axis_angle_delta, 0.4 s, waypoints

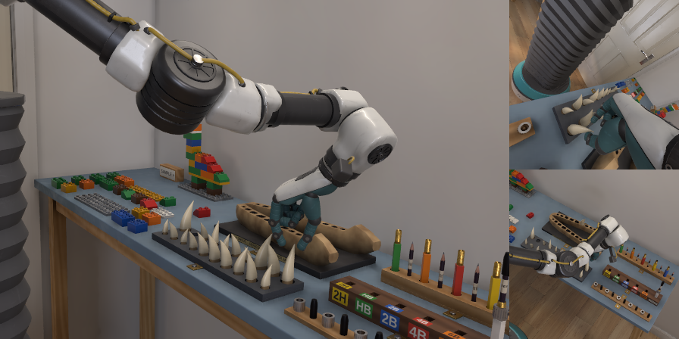R 349 -514 884, 11 7 -99, -13 99 5, 9, tips 15 30 124, 15 64 125, 6 43 74, -10 40 66, -21 39 59. Base. Camera -510 -860 1195, 88 43 -20, 45 -89 4

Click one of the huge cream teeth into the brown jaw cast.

position: -0.6 -0.1 -2.5; rotation: 0.07 0.60 0.79 1.2; gripper: 0.9; thumb: 0.0 0.0 0.0; index: 0.1 -0.1 0.0; middle: 0.0 0.0 0.0; ring: 0.0 0.0 0.0; little: 0.0 0.0 0.0
base: 0.0 0.0 0.0
